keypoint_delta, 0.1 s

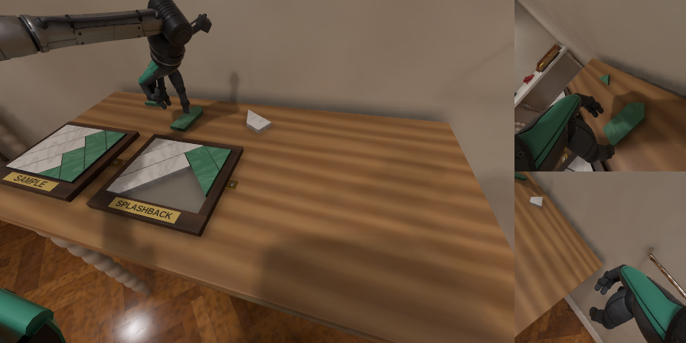R 438 176 202, 0 100 0, -6 0 100, 32, tips 15 24 124, 24 70 126, 6 71 126, -10 40 66, -22 39 60. L -237 285 524, 2 100 -2, 85 -3 -52, 62, tips 15 -8 124, 24 -85 125, 7 -85 126, -10 -41 66, -21 -39 59. Base. Head 17 35. Camera 352, -5 73 69, 100 7 0

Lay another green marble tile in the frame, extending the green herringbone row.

R500500500500501495500501504t500500500i500500500m500500500r500500500l500500500 L512516525492502520501499491t500493500i500505500m500505500r500500500l501500500 B500500500
